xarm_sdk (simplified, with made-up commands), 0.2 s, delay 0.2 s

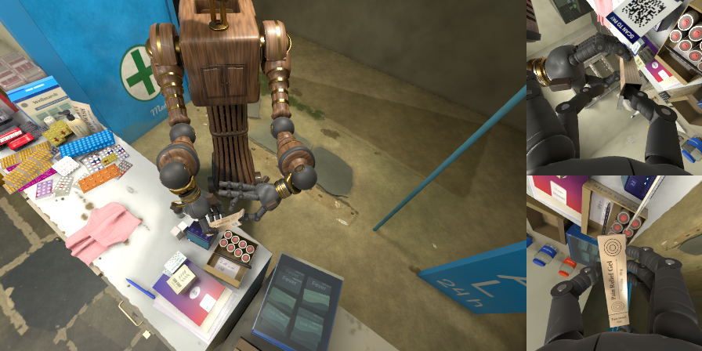R 762 -78 225, 31 34 -89, -95 17 -26, 31, tips 0 -25 145, 23 24 146, 0 24 147, -23 23 146. L 756 -4 284, 18 -88 -43, 43 47 -77, 29, tips 0 24 145, 23 -103 129, 0 -22 146, -23 -103 129. Camera 1050 -6 978, -51 12 -85, 15 99 5
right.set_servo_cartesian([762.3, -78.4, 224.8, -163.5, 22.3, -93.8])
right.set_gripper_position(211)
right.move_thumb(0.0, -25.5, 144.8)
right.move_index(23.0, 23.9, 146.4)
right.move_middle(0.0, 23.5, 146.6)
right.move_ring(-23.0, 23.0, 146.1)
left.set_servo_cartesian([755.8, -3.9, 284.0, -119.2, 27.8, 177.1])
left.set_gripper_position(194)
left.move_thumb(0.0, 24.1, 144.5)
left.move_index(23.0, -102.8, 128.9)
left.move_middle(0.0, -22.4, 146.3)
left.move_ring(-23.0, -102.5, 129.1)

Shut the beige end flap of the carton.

right.set_servo_cartesian([764.0, -80.9, 224.2, -163.5, 22.3, -93.9])
right.set_gripper_position(111)
right.move_thumb(0.0, -15.2, 142.4)
right.move_index(23.0, 18.3, 145.5)
right.move_middle(0.0, 18.4, 145.5)
right.move_ring(-23.0, 17.4, 144.4)
left.set_servo_cartesian([763.2, 14.4, 280.6, -120.0, 27.7, 176.7])
left.set_gripper_position(196)
left.move_thumb(0.0, 24.3, 144.5)
left.move_index(23.0, -103.6, 128.9)
left.move_middle(0.0, -22.6, 145.7)
left.move_ring(-23.0, -102.2, 129.5)
